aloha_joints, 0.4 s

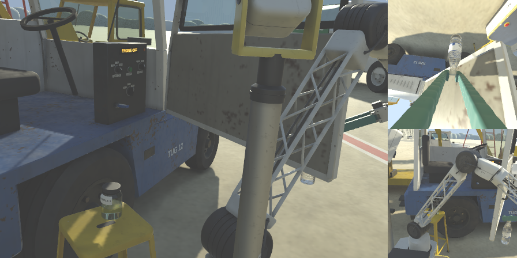R joints 111 30 94 47 97 -136, 98 -717 134, 85 18 -50, -21 98 0, 27. Torso joints 188. Camera -280 717 543, 55 -78 -28, -80 -59 6
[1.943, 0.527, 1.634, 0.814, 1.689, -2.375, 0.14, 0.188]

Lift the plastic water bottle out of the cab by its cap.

[1.942, 0.492, 1.694, 0.809, 1.670, -2.392, 0.00, 0.188]
